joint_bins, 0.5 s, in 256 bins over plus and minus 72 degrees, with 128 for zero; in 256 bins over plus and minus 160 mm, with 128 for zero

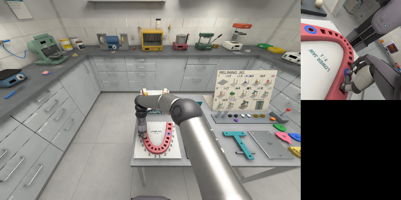R joints 110 -8 36 62 -15 -87 -147, 442 43 16, 0 0 -100, -100 -5 0, 15, tips 14 20 90, 14 59 92, 5 37 62, -9 34 55. Torso joints 763. Base. Camera 135 1 567, 74 1 -67, 2 -100 0

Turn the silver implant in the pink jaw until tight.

128 128 128 128 128 128 128 20 128 132 128 129 121 128 128 128 128 128 128 128 128 128 128 128
